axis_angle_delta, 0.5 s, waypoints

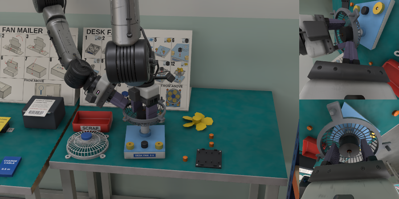R 165 -121 123, 0 0 -100, 9 -100 0, 59. L 119 -67 145, 55 -64 -54, -35 41 -84, 0. Base. Camera -536 -1153 873, 50 71 -49, 81 -59 -3

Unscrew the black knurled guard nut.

right position: 0.0 -0.1 -0.1; rotation: -0.67 0.26 0.69 0.5; gripper: 0.9
left position: 0.0 0.0 -0.4; rotation: 0.78 0.61 -0.15 0.4
base: 0.0 0.0 0.0
